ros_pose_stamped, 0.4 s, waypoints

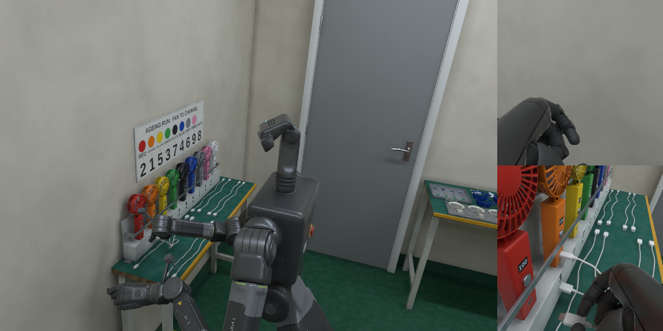R 565 -140 99, 49 -3 -87, -1 -100 3, 2, tips 18 34 106, 19 57 108, 7 45 65, -10 42 58, -21 41 53. L 437 249 163, 67 -33 -67, -66 -67 -34, 12, tips 17 -28 107, 17 -66 108, 7 -44 74, -10 -40 66, -22 -40 59. Base. Camera -197 1015 1023, 27 -88 -38, -94 -32 7
right_pose: {position: {x: 0.5653, y: -0.1397, z: 0.0994}, orientation: {x: 0.967, y: -0.003, z: 0.256, w: 0.014}}
right_gripper: {position: 0.0021}
right_thumb: {thumb_x: 0.0179, thumb_y: 0.0338, thumb_z: 0.1065}
right_index: {index_x: 0.0187, index_y: 0.0571, index_z: 0.1081}
right_middle: {middle_x: 0.0066, middle_y: 0.0446, middle_z: 0.0652}
right_ring: {ring_x: -0.0104, ring_y: 0.0421, ring_z: 0.0585}
right_little: {little_x: -0.0214, little_y: 0.0406, little_z: 0.0532}
left_pose: {position: {x: 0.4373, y: 0.2490, z: 0.1629}, orientation: {x: -0.817, y: 0.407, z: -0.409, w: 0.004}}
left_gripper: {position: 0.0120}
left_thumb: {thumb_x: 0.0168, thumb_y: -0.0280, thumb_z: 0.1068}
left_index: {index_x: 0.0173, index_y: -0.0663, index_z: 0.1077}
left_middle: {middle_x: 0.0066, middle_y: -0.0436, middle_z: 0.0738}
left_ring: {ring_x: -0.0098, ring_y: -0.0403, ring_z: 0.0661}
left_little: {little_x: -0.0218, little_y: -0.0395, little_z: 0.0591}
base: {forward: 0.0000, left: 0.0000, turn_left: 0.000}

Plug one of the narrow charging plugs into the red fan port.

right_pose: {position: {x: 0.5776, y: -0.1460, z: 0.0926}, orientation: {x: 0.966, y: -0.032, z: 0.255, w: 0.023}}
right_gripper: {position: 0.0002}
right_thumb: {thumb_x: 0.0189, thumb_y: 0.0377, thumb_z: 0.1055}
right_index: {index_x: 0.0197, index_y: 0.0531, index_z: 0.1061}
right_middle: {middle_x: 0.0066, middle_y: 0.0446, middle_z: 0.0644}
right_ring: {ring_x: -0.0106, ring_y: 0.0421, ring_z: 0.0583}
right_little: {little_x: -0.0214, little_y: 0.0416, little_z: 0.0522}
left_pose: {position: {x: 0.4380, y: 0.2486, z: 0.1627}, orientation: {x: -0.816, y: 0.407, z: -0.409, w: 0.004}}
left_thumb: {thumb_x: 0.0168, thumb_y: -0.0281, thumb_z: 0.1068}
left_index: {index_x: 0.0169, index_y: -0.0661, index_z: 0.1076}
left_middle: {middle_x: 0.0066, middle_y: -0.0437, middle_z: 0.0739}
left_ring: {ring_x: -0.0098, ring_y: -0.0403, ring_z: 0.0662}
left_little: {little_x: -0.0213, little_y: -0.0395, little_z: 0.0584}
